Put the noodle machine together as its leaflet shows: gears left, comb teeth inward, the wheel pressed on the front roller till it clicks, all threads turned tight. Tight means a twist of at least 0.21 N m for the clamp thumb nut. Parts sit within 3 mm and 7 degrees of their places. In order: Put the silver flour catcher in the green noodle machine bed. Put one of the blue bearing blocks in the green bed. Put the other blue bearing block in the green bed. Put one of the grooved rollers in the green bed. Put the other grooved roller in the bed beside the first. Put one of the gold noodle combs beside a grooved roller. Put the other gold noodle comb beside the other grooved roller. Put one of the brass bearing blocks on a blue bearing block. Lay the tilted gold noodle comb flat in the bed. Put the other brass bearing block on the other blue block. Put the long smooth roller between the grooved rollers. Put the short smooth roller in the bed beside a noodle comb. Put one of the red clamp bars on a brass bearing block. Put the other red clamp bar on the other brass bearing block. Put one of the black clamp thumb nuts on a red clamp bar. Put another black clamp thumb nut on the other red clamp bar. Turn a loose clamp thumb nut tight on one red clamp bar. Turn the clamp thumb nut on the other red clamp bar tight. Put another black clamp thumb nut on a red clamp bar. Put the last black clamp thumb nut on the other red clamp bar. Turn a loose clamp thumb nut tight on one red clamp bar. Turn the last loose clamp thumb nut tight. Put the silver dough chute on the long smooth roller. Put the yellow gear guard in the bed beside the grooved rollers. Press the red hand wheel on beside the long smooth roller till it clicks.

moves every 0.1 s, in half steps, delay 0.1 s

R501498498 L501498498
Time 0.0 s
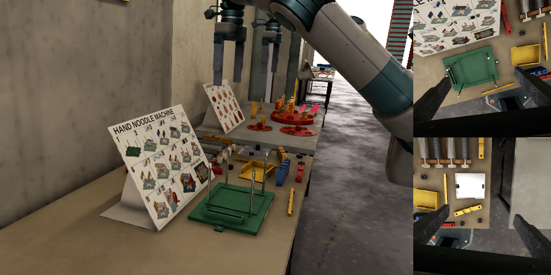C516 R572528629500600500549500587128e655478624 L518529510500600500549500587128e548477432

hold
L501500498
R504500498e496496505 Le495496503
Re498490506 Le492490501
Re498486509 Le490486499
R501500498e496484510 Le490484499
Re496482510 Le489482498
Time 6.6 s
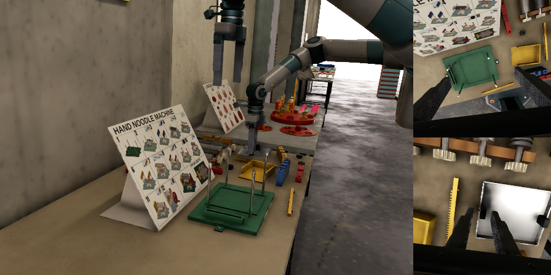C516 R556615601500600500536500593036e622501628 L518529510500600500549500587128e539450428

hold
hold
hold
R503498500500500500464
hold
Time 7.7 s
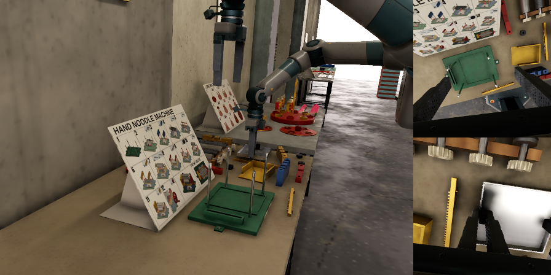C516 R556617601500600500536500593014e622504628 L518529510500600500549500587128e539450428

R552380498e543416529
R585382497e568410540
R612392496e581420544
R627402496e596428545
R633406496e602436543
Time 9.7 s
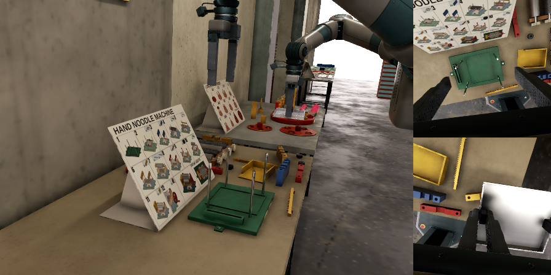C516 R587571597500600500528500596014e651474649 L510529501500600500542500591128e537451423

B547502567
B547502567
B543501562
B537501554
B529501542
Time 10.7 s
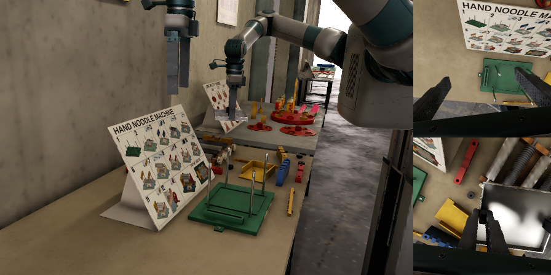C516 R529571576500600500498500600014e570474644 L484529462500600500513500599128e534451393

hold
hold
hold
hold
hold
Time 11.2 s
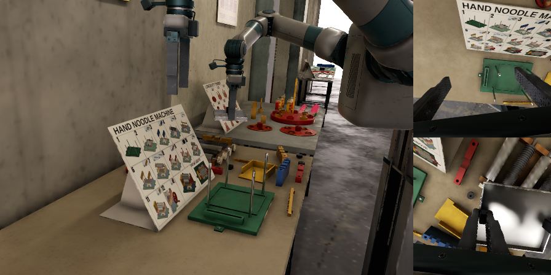C516 R528571576501600500498500600014e570474644 L483530462501600500513500599128e534451394

hold
hold
hold
R496498470500520500500 L498514472
R491496437500542500500 L496530441
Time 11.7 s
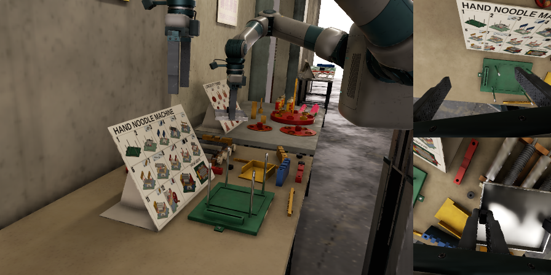C516 R529571576500600500499500600014e570474644 L484529462500600500513500599128e534451394

R484494399502568501500e418480421 L491550403
R478494373502584501500e403476398 L487562380e523548427
R475494360502594501500e401476383 L489562385e523546433
R475494357500596500500e406480376 L492550406e520538446
R477494358499598502500e415482372 L497530442
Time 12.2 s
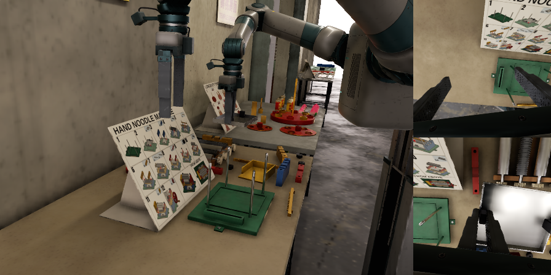C516 R524570552500600501552499585014e554470628 L481541441500600501513499599128e538459381

R477496361499598502500e424484368
R477496361499598502500e433488366
R477496361499598502500e442490362
R475494360499598502500e451492360 L502498501
R475498360499598502500e460494360
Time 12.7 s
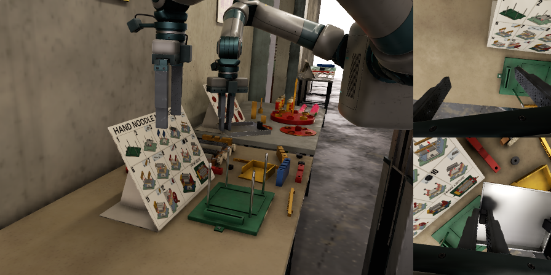C516 R518570522501600501596499527014e538466599 L481544436500600500513500599128e540462376

R477514364499594502500
R480538380499586502500
R487582417499560502500
R493620457499534502500
R498648487e471600457
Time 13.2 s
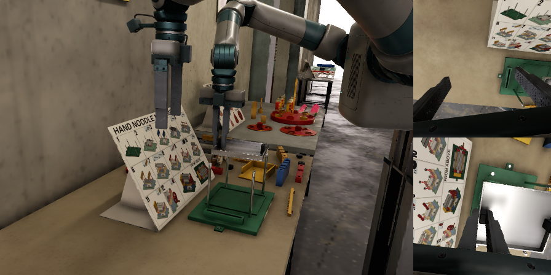C516 R514579495500600501594500467014e530468570 L481544435500600500513500599128e540462376

R500652500e476602466
R502636504e482594472
R503610505
R503568505
hold
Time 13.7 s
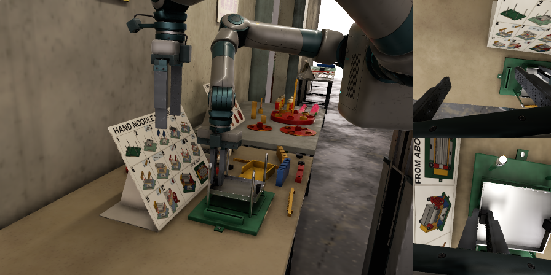C516 R513608494500600500593500463014e525488561 L480544436500600500513500599128e540462376

R503508503
hold
hold
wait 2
L506496502
R503496503
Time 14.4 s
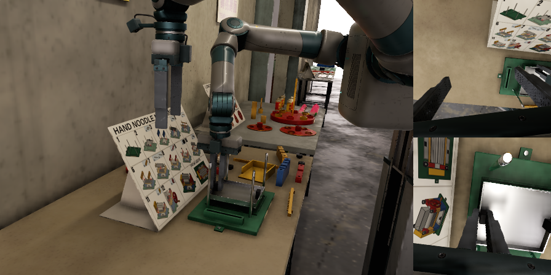C516 R513611495500600500593500464014e525491561 L480544436500600500513500599128e540462376

hold
L503496503
hold
hold
R503506503
R505516504500502500500
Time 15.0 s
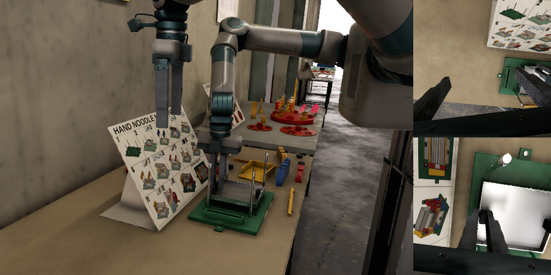C516 R513611495500600500593500464014e525491561 L481543436500600500513500599128e540462376

R505526504
R503528503
R504520501
hold
hold
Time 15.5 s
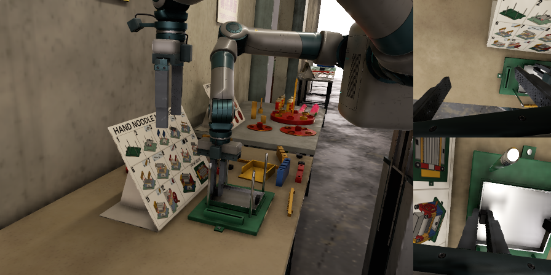C516 R513616495500600501593500463014e524494560 L481543436500600500513500599128e540462376

R502498501
hold
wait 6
R502498501500500500530
hold
hold
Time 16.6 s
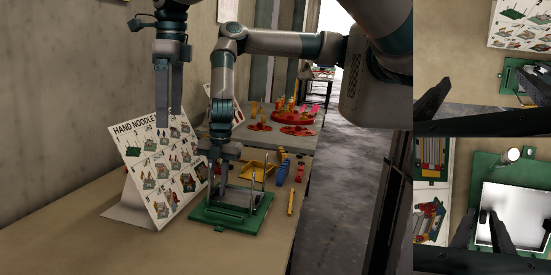C516 R513616495500600501593500463043e524495560 L481543436500600500513500599128e540462376

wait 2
R504484501
R504460501500502500500
R503424500500516500500
R502390501500536500500
R502364504500554500500e516402524
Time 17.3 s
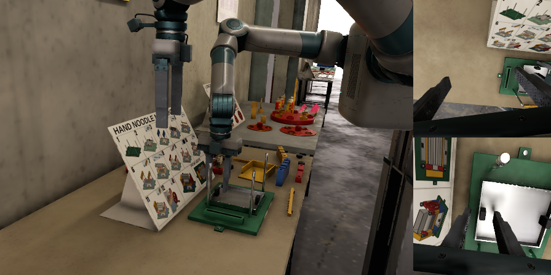C516 R514610495500600501592500461044e525490561 L481543436500600500513500599128e540462376

R502350507500566500500e523392525
R503354524500574500500e528394535
R505368549500584500500e535398554
R505400586500588500500e538412578
R504438617498588499500e540434598
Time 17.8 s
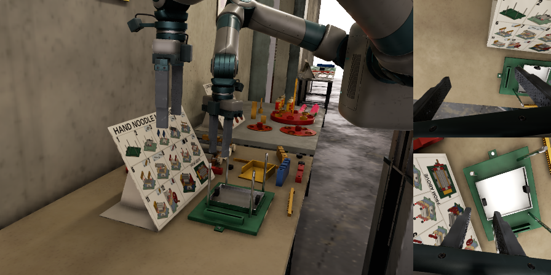C516 R513580498499600501562501422044e530467568 L481543436500600500513500599128e540462376

R506476640498582499500
R505502650500574500500
R506518653501570498500e532518631
R504524651501566498500e534554651
R503526653501566498500e540580662
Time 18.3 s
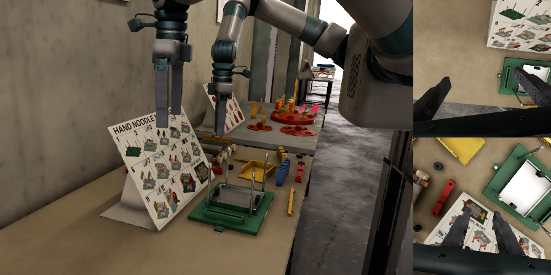C516 R514574527499600500506500400044e539457592 L481543436500600500513500599128e540462376

R497526653500566500500e552578654
R491526654502568501500e561578640
R486526651502568501500e566564620
R478526648502568501500e568570608
R471524647500568500500e565560590
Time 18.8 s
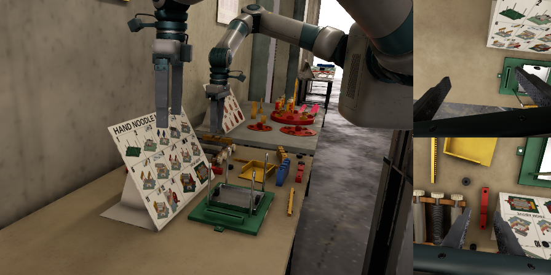C516 R513580560500600500456499410044e551473626 L481543436500600500513500599128e540462376

R464526646501570498500
R455526647501568498500
R448526643503568500500
R442526638502568501500
R436524635502568501500
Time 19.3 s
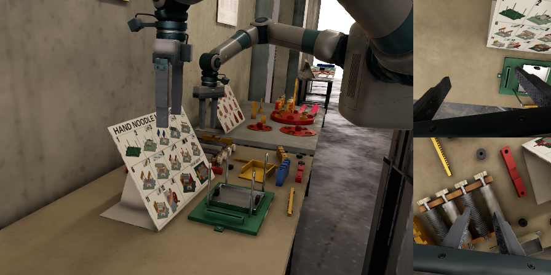C516 R504586592501600499417500444044e564483642 L481543436500600500513500599128e540462376

R430524633502566501500e494528500
R426524632502566501500e482528490
R423524629503566503500
R423522626503566503500
R423522626503566503500
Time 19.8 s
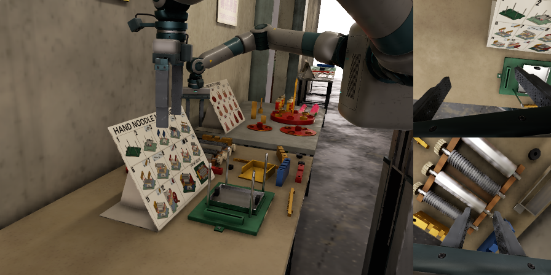C516 R489592621501600499400501492044e564490643 L481543436500600500513500599128e540462376

R429520616502560501500
R441518599502552501500
R459512565503534503500
R478504531503518503500
R491498508
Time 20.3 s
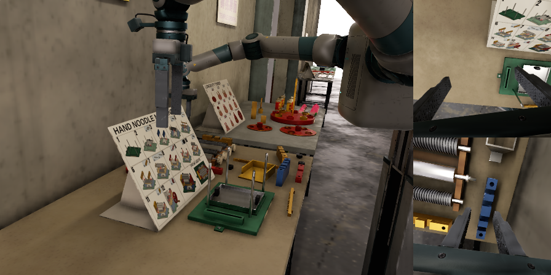C516 R475596645501600499406501535044e555501636 L481543436500600500513500599128e540462376

hold
hold
hold
hold
hold
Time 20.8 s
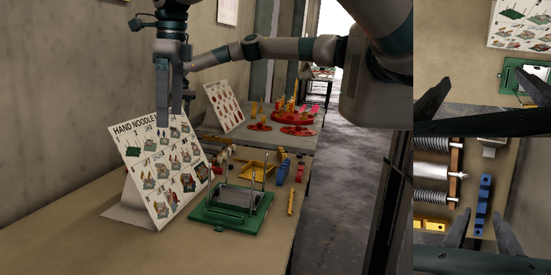C516 R474597647500600500407500537044e554501635 L481543436500600500513500599128e540462376

R501498496
hold
hold
hold
R503502500
R504528498
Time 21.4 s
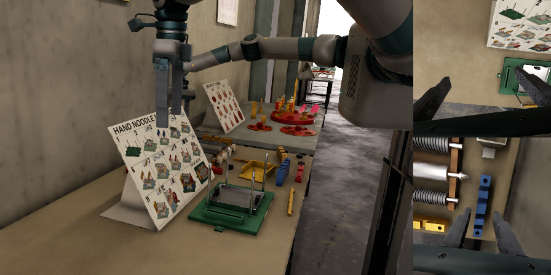C516 R473597646500600500407500537044e554501634 L481543436500600500513500599128e540462376

R507558495
R505582494
R504584495
R503558497
hold
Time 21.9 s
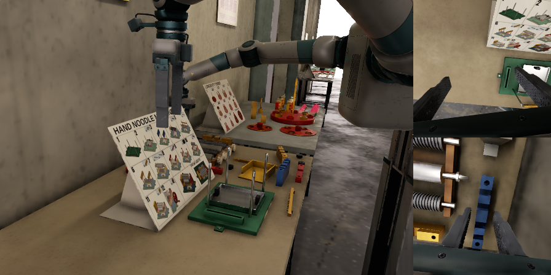C516 R473609646500600500407500537044e552509632 L481543436500600500513500599128e540462376

hold
hold
hold
R503498500
hold
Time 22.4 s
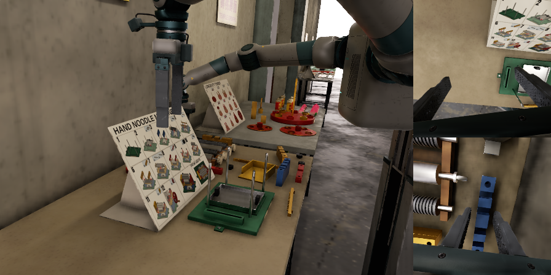C516 R474612646500600500407500537044e552511631 L481543436500600500513500599128e540462376

hold
R506498500
hold
hold
hold
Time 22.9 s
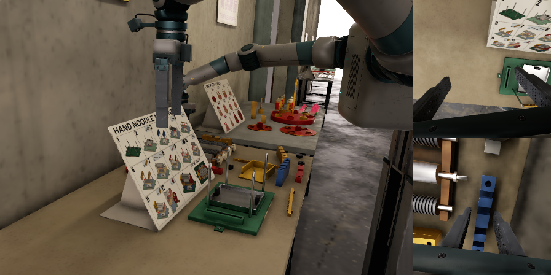C516 R474613646500600500407500537044e552511632 L481543436500600500513500599128e540462376

R503498500500500500460
R503498500500500500460
R501496498500500500460
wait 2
R504498498500500500461
hold
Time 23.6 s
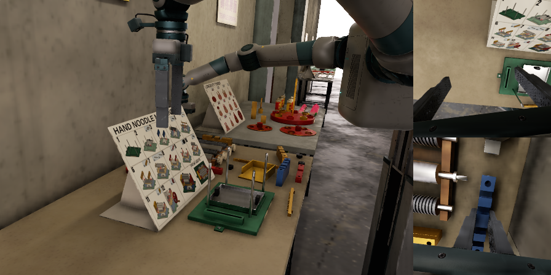C516 R474613646500600500407500537022e552512631 L481543436500600500513500599128e540462376

hold
R504492498
R504466498500496500500
R507432492500488500500
R516404466499474502500
R535394432499462502500e535414539
R552412397500458500500e538418535
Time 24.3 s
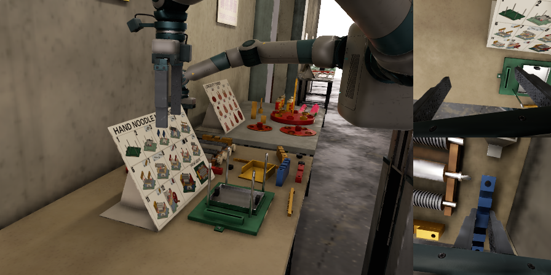C516 R474605644500600500405500531022e554505635 L481543437500600500513500599128e540462376

R562434374500456500500e529432525
R568454360498458499500e518446513
R569462356498458499500
R569464356498458499500
R569464356498458499500
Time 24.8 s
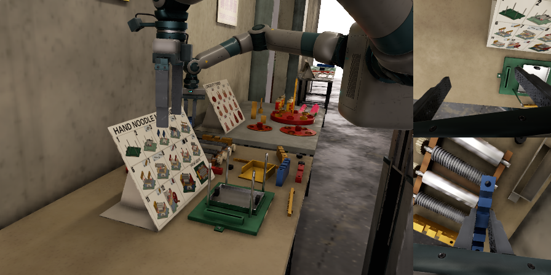C516 R487591619499600501400499499022e562489641 L481543436500600500513500599128e540462376

R569462356498458499500
R569462356498458499500e477468472
R569462356498458499500e470464464
R569464356498458499500
R569464356498456499500
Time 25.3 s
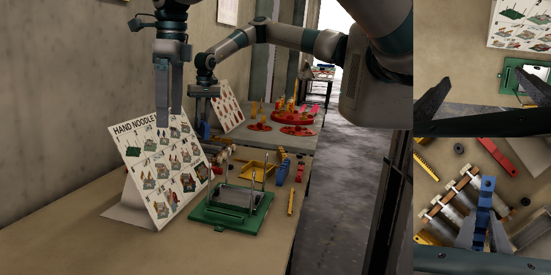C516 R501584588499600501405499468022e561481638 L481543436500600500513500599128e540462376

R569464356498456499500
R569464356498458499500
R569464356498458499500e443470419
R570464357498458499500e442466411
R570462357498458499500
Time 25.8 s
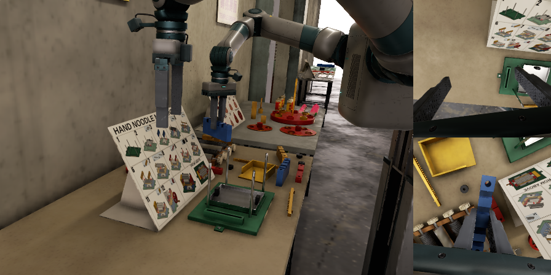C516 R515577557499600500421500439022e551474626 L481543436500600500513500599128e540462376

R570464357498458499500
R569464359500458500500
R568464360500458500500e448476376
R567468365500458500500e454480373
R557490388498460499500e462494391
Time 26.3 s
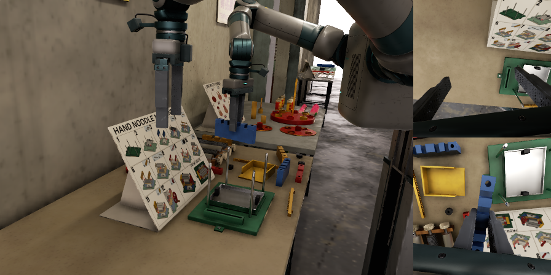C516 R529570526499600501444500417022e539467603 L481543436500600500513500599128e540462376

R542512417498466499500
R525518456498478499500
R512510484
hold
hold
